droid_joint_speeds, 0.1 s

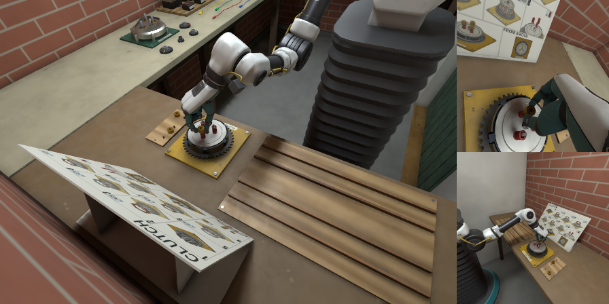R joints 26 11 87 -13 -83 37, 551 -367 89, 1 1 -100, 75 -66 0, 6, tips 15 33 124, 15 63 126, 7 44 64, -10 41 57, -22 41 52. Torso joints 424. Base. Camera 917 -17 558, -53 -38 -76, -52 85 -6

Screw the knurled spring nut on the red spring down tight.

[0.47, -0.30, -0.87, -0.96, -0.57, 1.70, 1.00, 0.000, 0.000, 0.000, 0.000, 0.000, 0.000, 0.000, 0.000, 0.000, 0.000, 0.000, 0.000, 0.000, 0.000, 0.000, 0.000, 0.000, 0.000, 0.00]
